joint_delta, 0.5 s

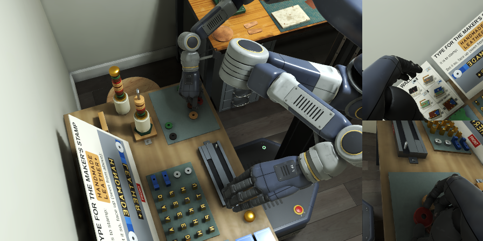R joints 96 48 -119 96 82 -56 -49, 317 -193 849, -23 16 -96, 57 82 0, 15, tips 17 25 107, 17 67 108, 6 44 64, -10 41 57, -22 40 52. L joints -23 104 67 120 -61 -115 -94, 420 319 1261, 25 -4 -97, -95 16 -26, 96, tips 15 12 123, 21 -106 124, 4 -106 125, -13 -107 122, -28 -104 102. Torso joints 692. Base. Camera 669 549 2022, -19 -50 -85, -94 35 0

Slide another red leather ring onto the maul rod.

R355557683556494454734485t500502498i501495498m500501501r500501501l500500500 L500500500500500500499500 B500500500
